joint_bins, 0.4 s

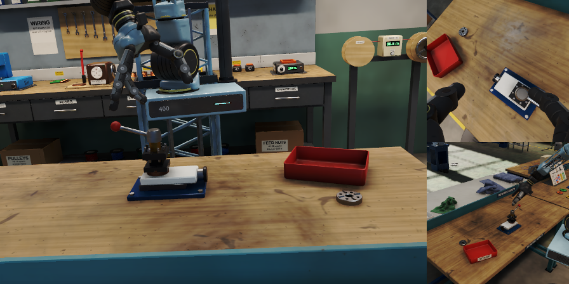R joints 40 1 16 132 50 44 11, 559 -54 262, 42 40 -81, 39 -89 -24, 104, tips 0 -66 176, 30 125 157, 0 61 178, -30 125 157. Torso joints 491. Base. Camera 1552 -54 410, -95 11 -29, 13 99 -6

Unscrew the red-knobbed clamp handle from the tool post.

125 121 129 125 61 118 223 169 128 128 127 128 128 129 128 128 128 128 128 129 128 128 128 128
